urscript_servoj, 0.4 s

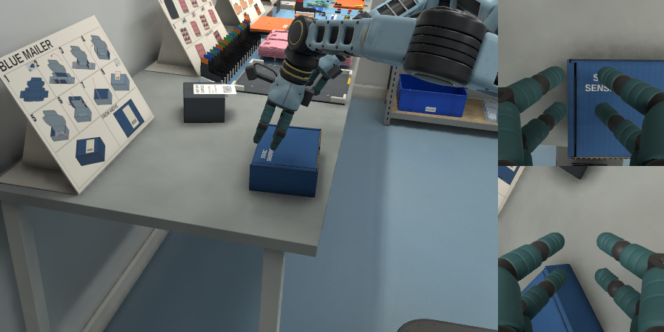R joints 115 61 -124 117 -126 41 28, 579 -212 121, 70 19 -69, -42 -67 -61, 26, tips 19 -21 131, 19 21 131, -19 21 131, -19 -21 131. L joints 112 23 -115 83 -84 67 -29, 591 99 125, 31 1 -95, 5 -100 0, 27, tips 19 21 131, 19 -22 131, -19 -21 131, -19 21 131. Torso joints 617. Base. Camera 445 1103 592, 16 -87 -47, -98 -20 4
servoj([2.0062, 1.0608, -2.1723, 2.0354, -2.1985, 0.7188, 0.4842]) # right
rq_move(195) # right
set_thumb([0.019, -0.021, 0.131]) # right
set_index([0.019, 0.021, 0.131]) # right
set_middle([-0.019, 0.021, 0.131]) # right
set_ring([-0.019, -0.021, 0.131]) # right
servoj([1.9528, 0.4031, -2.0103, 1.4462, -1.4592, 1.1775, -0.5110]) # left
rq_move(194) # left
set_thumb([0.019, 0.021, 0.131]) # left
set_index([0.019, -0.022, 0.131]) # left
set_middle([-0.019, -0.021, 0.131]) # left
set_ring([-0.019, 0.021, 0.131]) # left
set_torso([0.617])
set_base([0.000, 0.000, 0.0000])

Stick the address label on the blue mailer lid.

servoj([1.6285, 1.0867, -1.9428, 1.6024, -2.4871, 0.2307, 0.9477]) # right
rq_move(196) # right
set_thumb([0.018, -0.021, 0.131]) # right
set_middle([-0.019, 0.021, 0.130]) # right
set_ring([-0.019, -0.020, 0.131]) # right
servoj([1.9524, 0.4025, -2.0103, 1.4451, -1.4586, 1.1783, -0.5114]) # left
set_ring([-0.019, 0.022, 0.131]) # left
set_base([0.000, 0.000, -0.0002])
